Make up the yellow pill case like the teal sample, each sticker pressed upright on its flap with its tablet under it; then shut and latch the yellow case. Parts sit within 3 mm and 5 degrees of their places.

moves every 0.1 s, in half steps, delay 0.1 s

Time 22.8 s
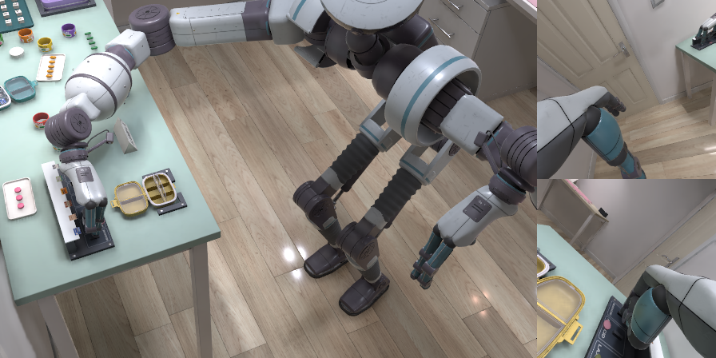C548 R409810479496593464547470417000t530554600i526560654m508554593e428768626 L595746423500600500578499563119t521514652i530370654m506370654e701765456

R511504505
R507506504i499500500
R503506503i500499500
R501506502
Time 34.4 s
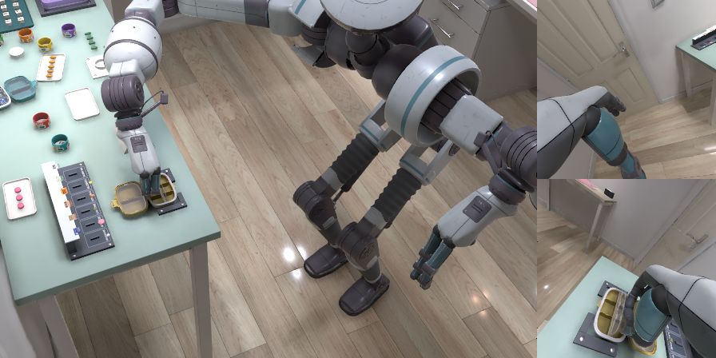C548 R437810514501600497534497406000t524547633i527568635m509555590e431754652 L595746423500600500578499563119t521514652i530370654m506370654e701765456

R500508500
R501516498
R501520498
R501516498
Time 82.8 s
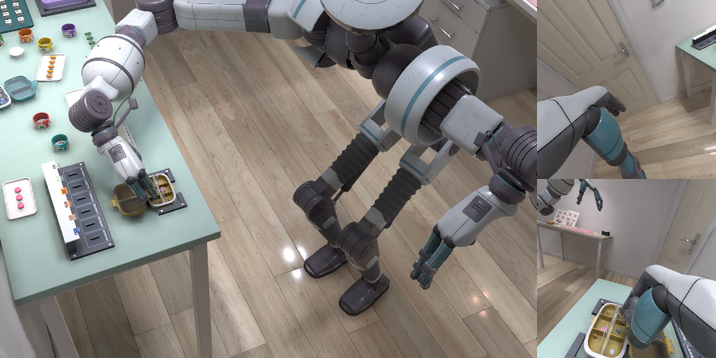C548 R439808508540591493535477409000t530554600i526559653m508554593e429761643 L595746423500600500578499563119t521514652i530370654m506370654e701765456

hold
hold
R495502511
R492502523
R487506534
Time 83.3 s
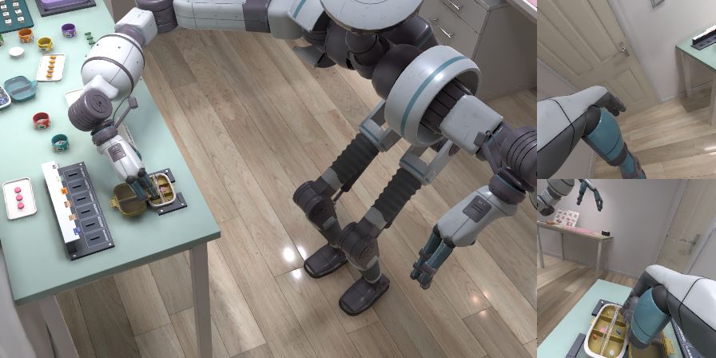C548 R438809509540591493535477409000t530554600i526559653m508554593e430761645 L595746423500600500578499563119t521514652i530370654m506370654e701765456

R487508534
R492516523
R497522510
R499522502
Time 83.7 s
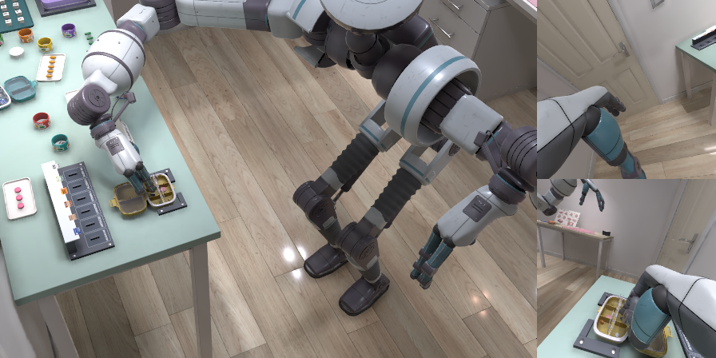C548 R436811514540591493535477409000t530554600i526559653m508554593e431763649 L595746423500600500578499563119t521514652i530370654m506370654e701765456

R498516499
R502508501
R503502503
R501492502e499492502
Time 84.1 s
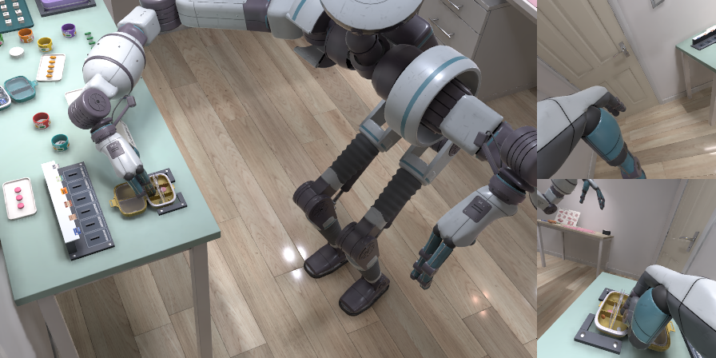C548 R436813515540591493535477409000t530554600i526559653m508554593e431763649 L595746423500600500578499563119t521514652i530370654m506370654e701765456

R498482499e498486499
R497476497
R498478499
R498486499
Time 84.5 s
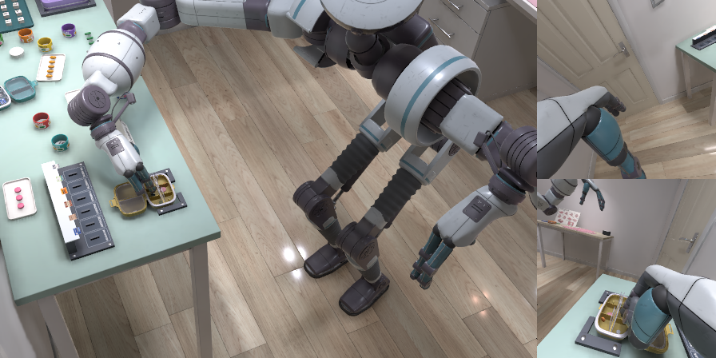C548 R436810515540591493535477409000t530554600i526559653m508554593e431761649 L595746423500600500578499563119t521514652i530370654m506370654e701765456

hold
hold
hold
R494500513
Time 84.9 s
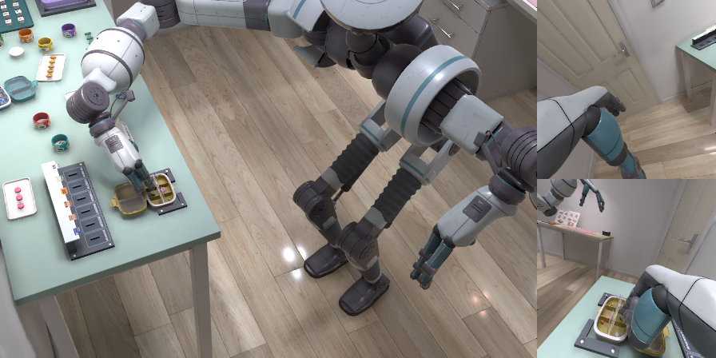C548 R436808515540591493535477409000t530554600i526559653m508554593e431761649 L595746423500600500578499563119t521514652i530370654m506370654e701765456

R489502526
R484506535
R486510536
R491516525
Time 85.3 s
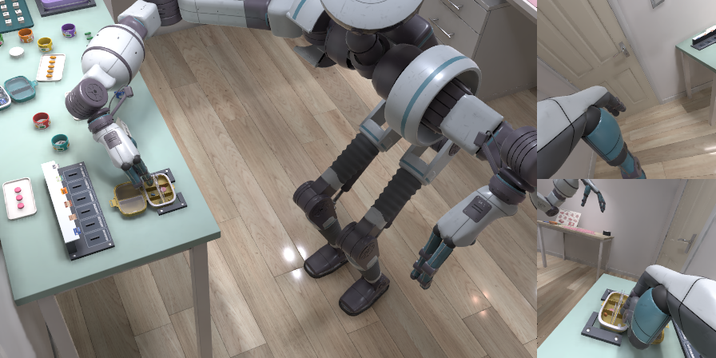C548 R433810521540591493535477409000t530554600i526559653m508554593e433761654 L595746423500600500578499563119t521514652i530370654m506370654e701765456

R497522510
R501522502e500502500
R500518500
R503508497
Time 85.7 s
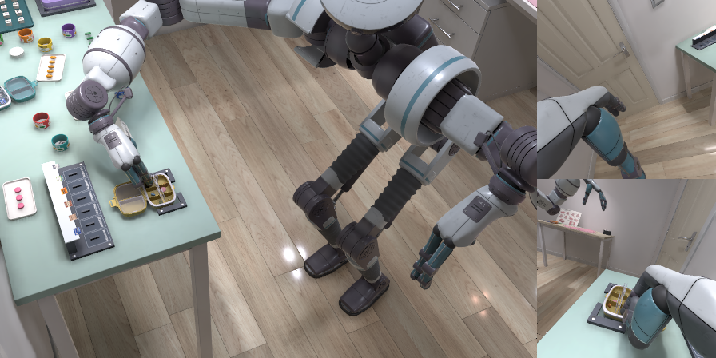C548 R433813522540591493535477409000t530554600i526559653m508554593e433762654 L595746423500600500578499563119t521514652i530370654m506370654e701765456

R506502493
R504490493
R500478494
R497472497
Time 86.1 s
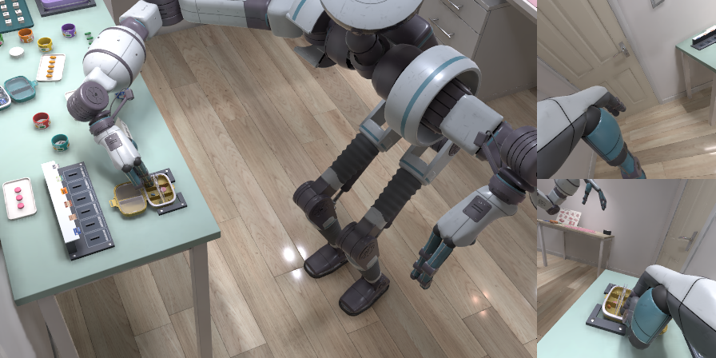C548 R434812521540591493535477409000t530554600i526559653m508554593e433762654 L595746423500600500578499563119t521514652i530370654m506370654e701765456

R496474499
hold
R498494499
hold
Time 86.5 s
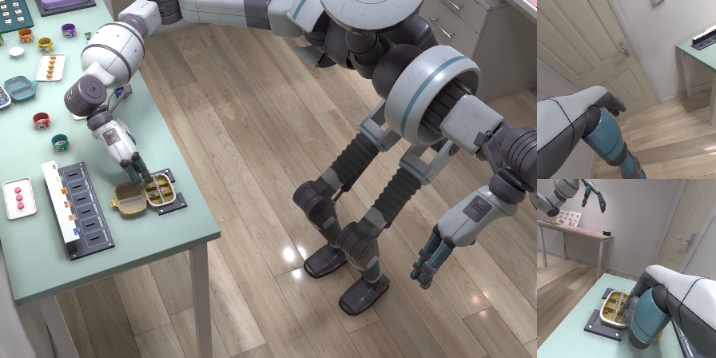C548 R433808521540591493535477409000t530554600i526559653m508554593e432761654 L595746423500600500578499563119t521514652i530370654m506370654e701765456

hold
R499480498
R497462497e497482497
R500452500497500505500e500476508
R509458504494502513500
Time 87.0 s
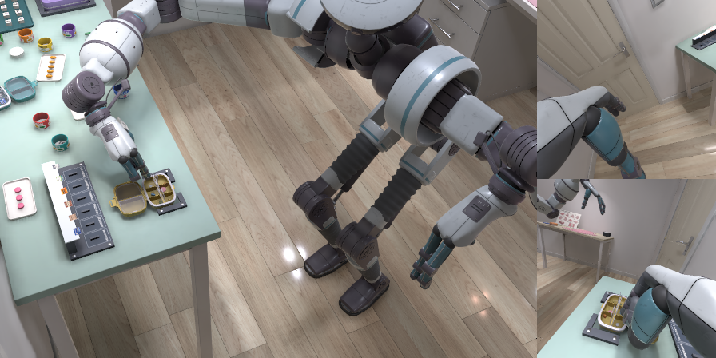C548 R433802520539592492535477409000t530554600i526559653m508554593e432758654 L595746423500600500578499563119t521514652i530370654m506370654e701765456

R516470508490502522500
R522484510485502531500
R528494512483502535500
R530498512482502537500
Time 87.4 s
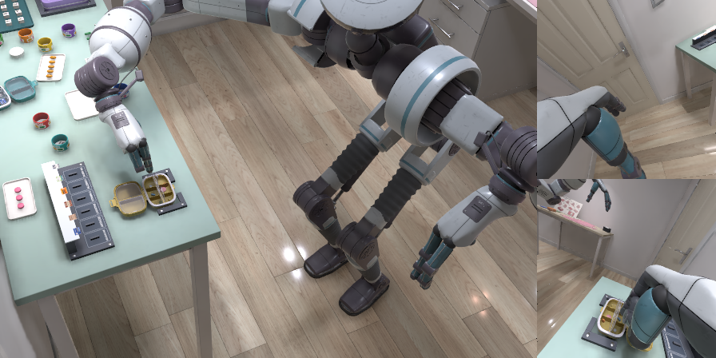C548 R436798522521596483538476411000t530554600i526559653m508554593e435755662 L595746423500600501578499563119t521514652i530370654m506370654e701765456

R530500512484502535500
R530500512484502535500
R528502512483502535500e523482545
R524508511483502533500
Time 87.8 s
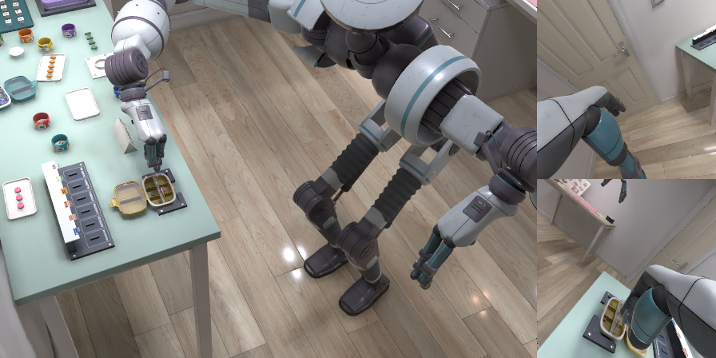C548 R441799523496596472543477413000t530554600i526559653m508554593e440753672 L595746423500600501578499563119t521514652i530370654m506370654e701765456

R517524507488500522500
R509544504495500511500
R500550500
R496540499
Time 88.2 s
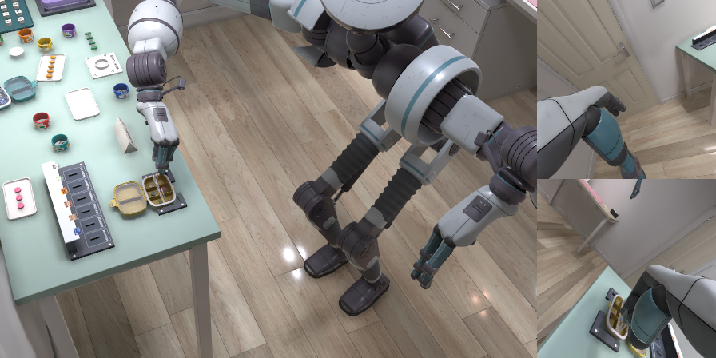C548 R442805524485593467545477414000t530554600i526559653m508554593e442753676 L595746423500600500578499563119t521514652i530370654m506370654e701765456

R498522499
hold
hold
hold
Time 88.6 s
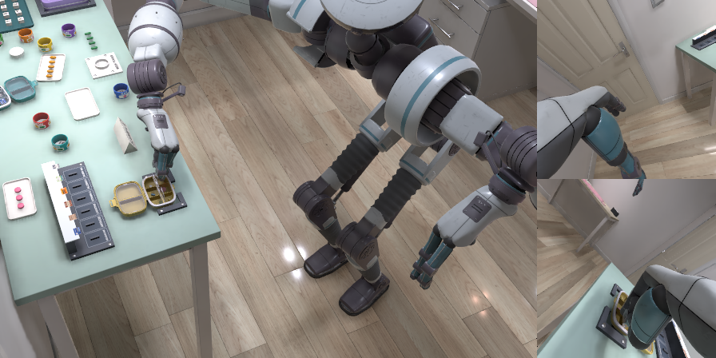C548 R442808524485593467545477414000t530554600i526559653m508554593e442754675 L595746423500600500578499563119t521514652i530370654m506370654e701765456

hold
R500508500
R501516502
R501520502
R501516502
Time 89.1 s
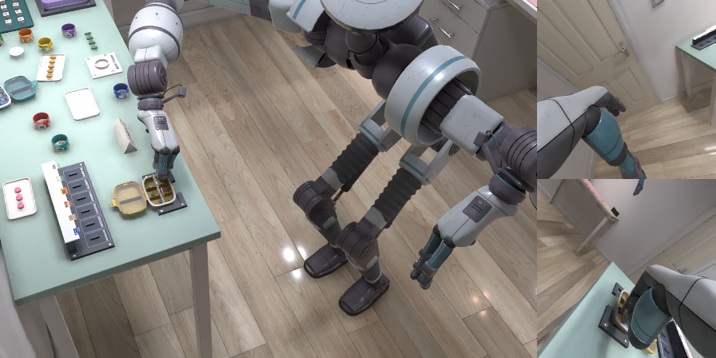C548 R442811524485593467545477414000t530554600i526559653m508554593e442755676 L595746423500600500578499563119t521514652i530370654m506370654e701765456

R499508502
R497502503
R496500507
R496498507
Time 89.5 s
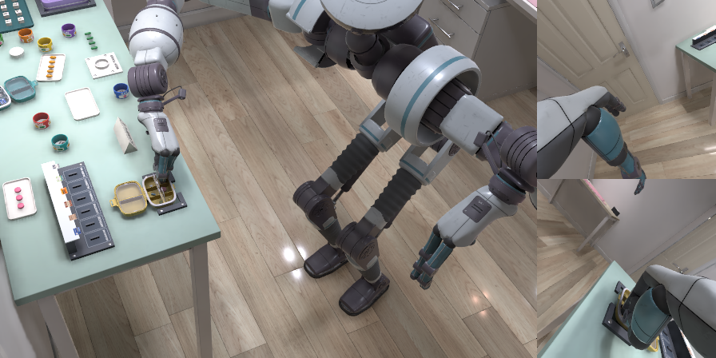C548 R442812525485593467545477414000t530554600i526559653m508554593e442755676 L595746423500600500578499563119t521514652i530370654m506370654e701765456

R497492503
R498484499
R500484500
R502486501
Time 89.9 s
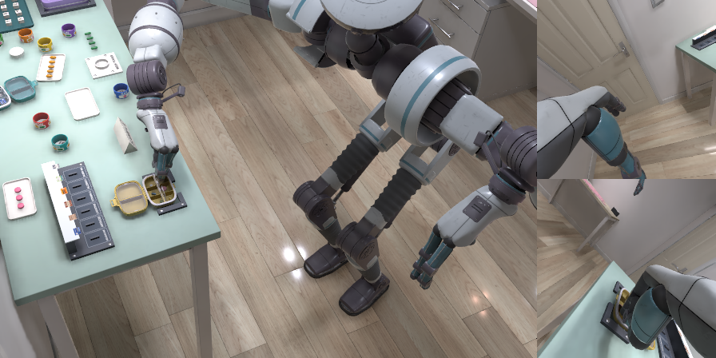C548 R442809526485593467545477414000t530554600i526559653m508554593e443755677 L595746423500600500578499563119t521514652i530370654m506370654e701765456

hold
hold
hold
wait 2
R501502498501498496500
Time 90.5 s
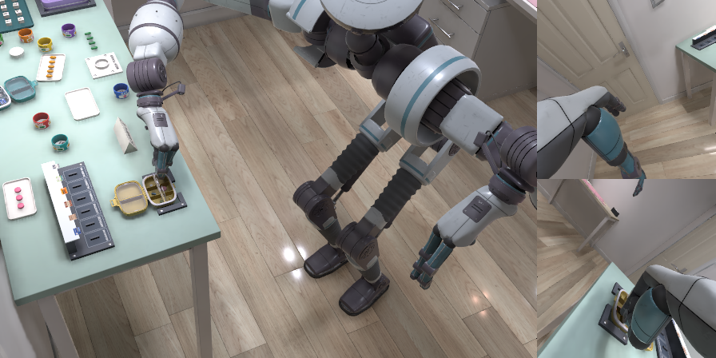C548 R442808526485593467545477414000t530554600i526559653m508554593e443754677 L595746423500600500578499563119t521514652i530370654m506370654e701765456

R501504498502498494500
R501506496504498493500
R501506496504498491500
R503506497504498491500
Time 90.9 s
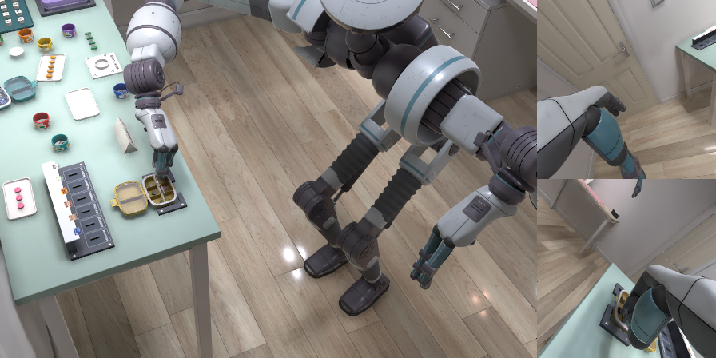C548 R442809525491595469545477414000t530554600i526559653m508554593e442755675 L595746423500600500578499563119t521514652i530370654m506370654e701765456

R502506499504498491500
R501506498
R500506500
R500506500
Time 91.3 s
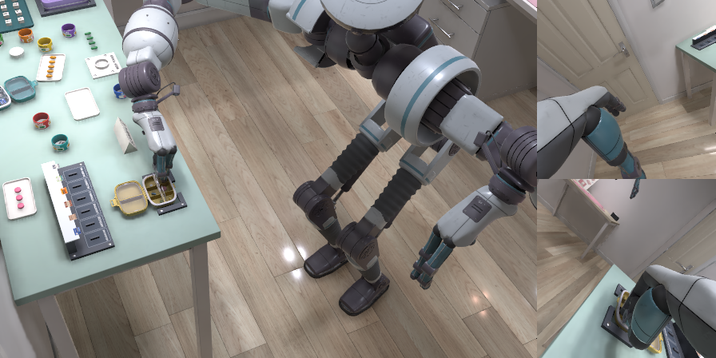C548 R443811525495596471545476414000t530554600i526559653m508554593e441756674 L595746423500600500578499563119t521514652i530370654m506370654e701765456

R500506500
hold
hold
hold
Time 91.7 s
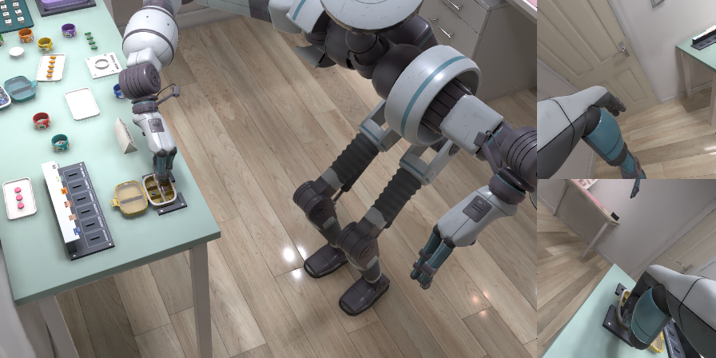C548 R443812525495596471545476414000t530554600i526559653m508554593e441756674 L595746423500600500578499563119t521514652i530370654m506370654e701765456

hold
hold
Ri499502501
hold
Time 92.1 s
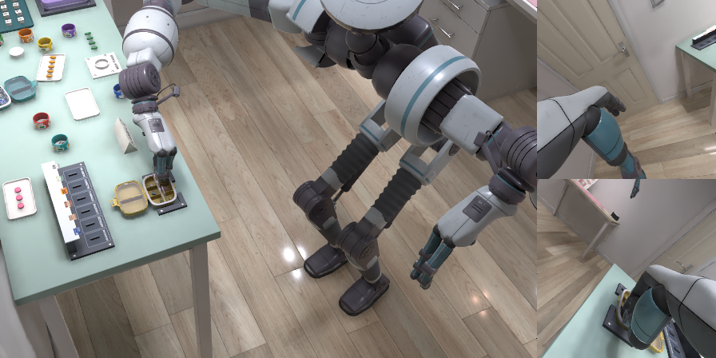C548 R443812525495596471545476414000t530554600i526560654m508554593e441756674 L595746423500600500578499563119t521514652i530370654m506370654e701765456

R500502500
Ri500501500
R499504502
R497504503
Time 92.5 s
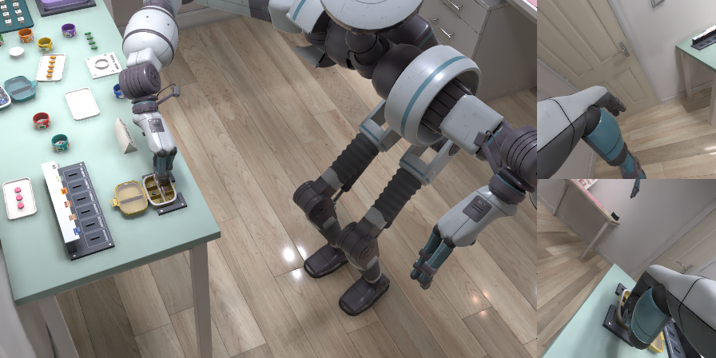C548 R443812525495596471545476414000t529554600i526560654m508554593e441756674 L595746423500600500578499563119t521514652i530370654m506370654e701765456

R494502507
R494502507
R497496505e502492507
R499488502498502501500e502488507
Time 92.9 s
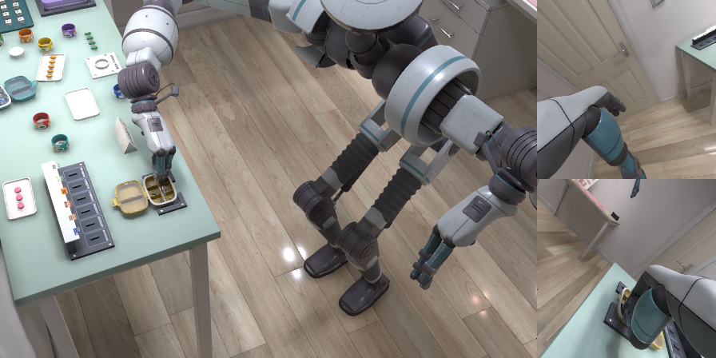C548 R442812526495596471545476414000t529554600i526560654m508554593e441756675 L595746423500600500578499563119t521514652i530370654m506370654e701765456

R502482501497502503500i500501500
R502484501498502506500
R500488500
R500494500
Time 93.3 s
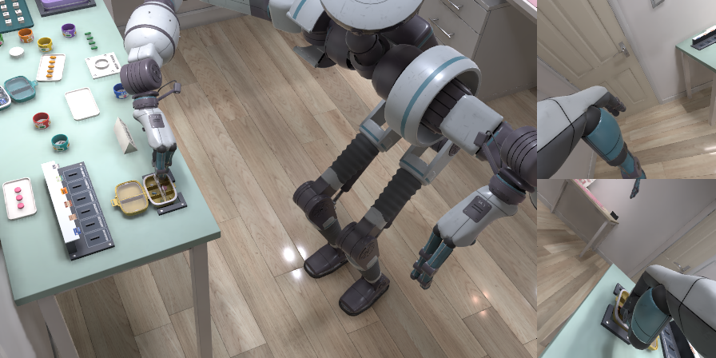C548 R442809526492595470545477414000t529554600i526560654m508554593e442754676 L595746423500600500578499563119t521514652i530370654m506370654e701765456

hold
hold
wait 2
R505506495500498500500
R510512492
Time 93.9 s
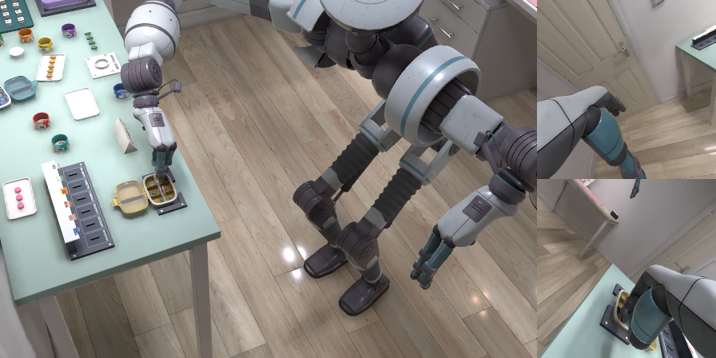C548 R442809526492595470545477414000t529554600i526560654m508554593e442754675 L595746423500600500578499563119t521514652i530370654m506370654e701765456

R508514492500498500500
R505510497
R502504499
R502502499
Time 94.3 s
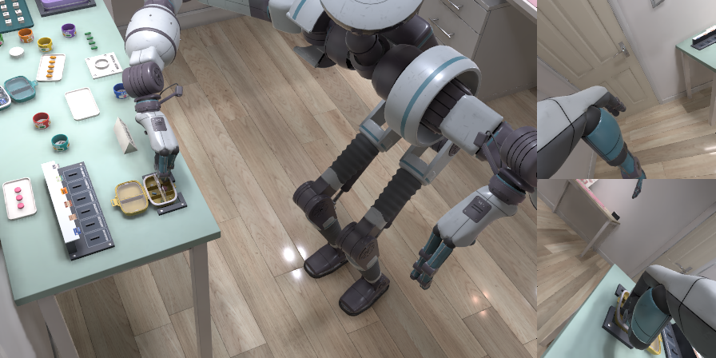C548 R444811525492595470546476414000t529554600i526560654m508554593e441755674 L595746423500600500578499563119t521514652i530370654m506370654e701765456

R502502499
R500504500
R497504503
R497502505i499502501
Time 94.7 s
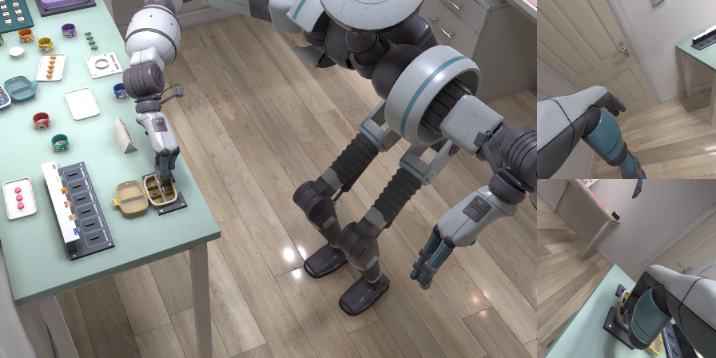C548 R444811525492595470546477414000t529554600i526560654m508554593e441755674 L595746423500600500578499563119t521514652i530370654m506370654e701765456

R497502505
R495500505
R495500505i499500500
R495498505i500499500
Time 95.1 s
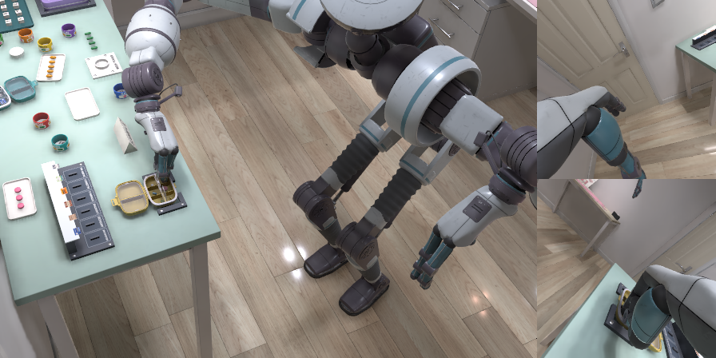C548 R443812526492595470546476414000t529554600i526561654m508554593e442755675 L595746423500600500578499563119t521514652i530370654m506370654e701765456

R497494503
R500486500
R501484498
R501488498i500499500
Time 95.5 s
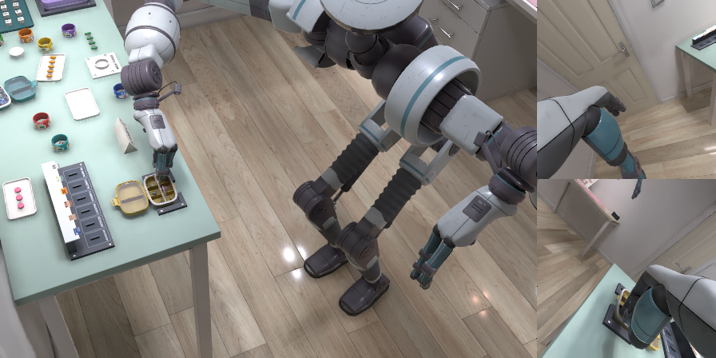C548 R442809526492595470546476414000t529555600i526560654m508554593e442755676 L595746423500600500578499563119t521514652i530370654m506370654e701765456

R501494498
hold
hold
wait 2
R502498499497500503500
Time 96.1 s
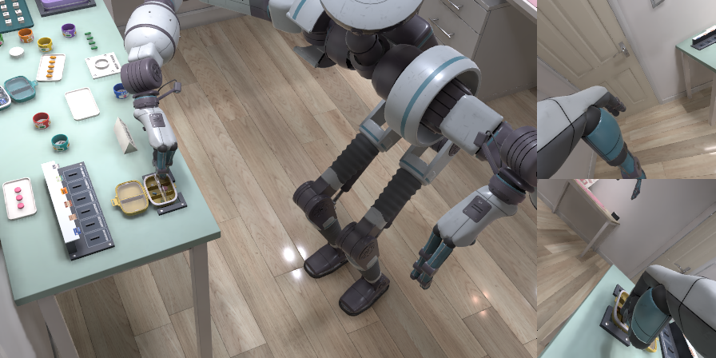C548 R442809526492595470546476414000t529555600i526560654m508554593e442755675 L595746423500600500578499563119t521514652i530370654m506370654e701765456

R506496493496502507500
R511496480496502509500
R513500468496502507500
R508512469
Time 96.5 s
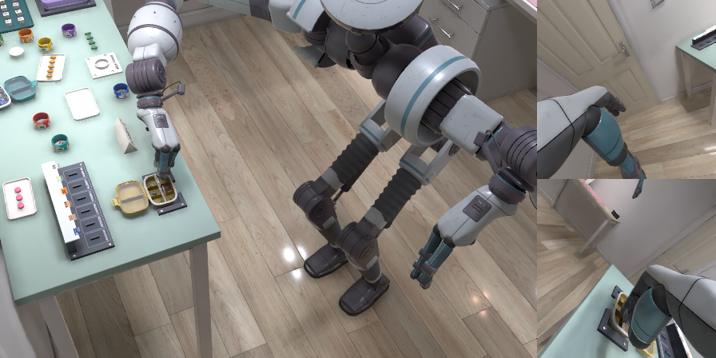C548 R444808522487594467546476414000t529555600i526560654m508554593e441755674 L595746423500600500578499563119t521514652i530370654m506370654e701765456

R503524480499500502500
R500526492e495502488
R500518500
R501506498
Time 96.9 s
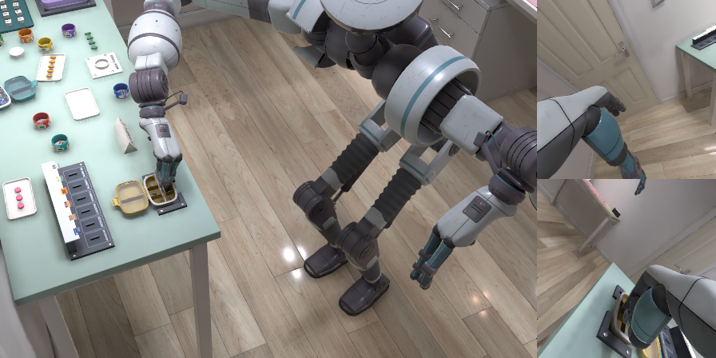C548 R444812520486593467546477414000t529555600i526560654m508554593e439756671 L595746423501600500578499563119t521514652i530370654m506370654e701765456

R505504495
R504502491
R504500491
R503488495
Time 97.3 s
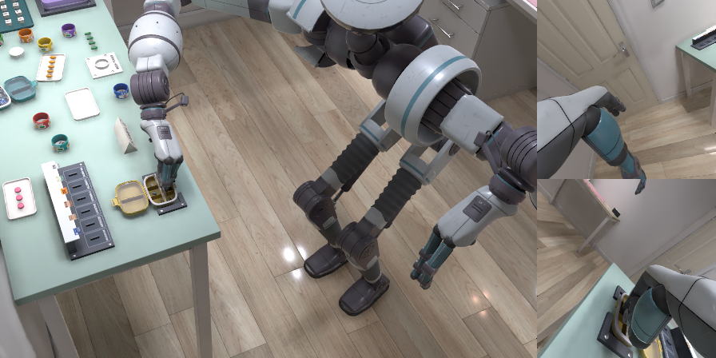C548 R445812518486593467546477414000t529554600i526560654m508554593e439756670 L595746423500600500578499563119t521514652i530370654m506370654e701765456

R505476497
R509474488
R514482477
R516494469
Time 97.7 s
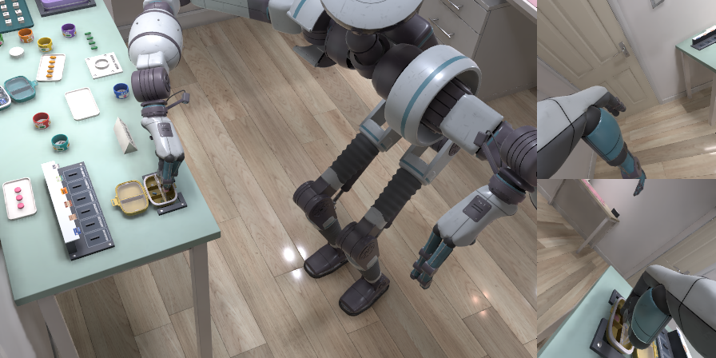C548 R447808516486593467546477414000t529554600i526560654m508554593e438756668 L595746423500600500578499563119t521514652i530370654m506370654e701765456

R513500473
R509502482
hold
hold
